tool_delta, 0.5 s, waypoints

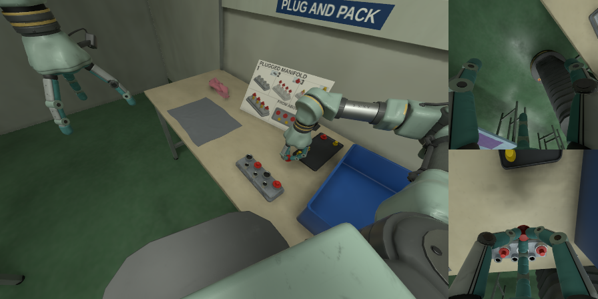R 259 491 403, 1 100 1, 0 1 -100, 9, tips 0 -13 145, 12 6 145, -10 6 145. L -315 217 333, 0 100 0, 94 0 34, 142, tips 0 82 147, 71 -41 147, -71 -41 147. Base. Head -20 48. Camera 602, 0 75 67, 100 0 0

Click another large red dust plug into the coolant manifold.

R417544499499500500491t500510495i487493492m512493493 L500500500500500500500 B500500500
